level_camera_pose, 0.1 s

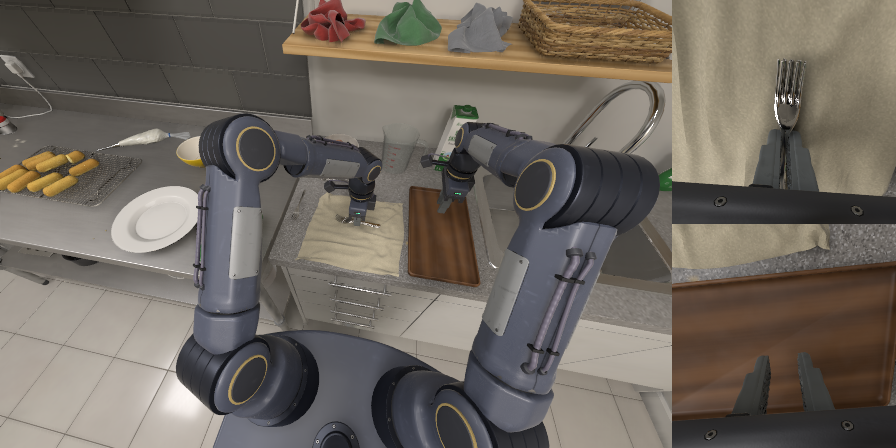R 313 550 473, 0 100 0, 19 0 98, 25. L 68 618 465, 0 100 0, 19 0 98, 5. Base. Head 11 54. Camera 635, 0 81 59, 100 0 0
R578638368500600500519500598025 L517654366500600500519500598005 B500500500 E500500

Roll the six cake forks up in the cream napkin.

L517654366500600500519500598020
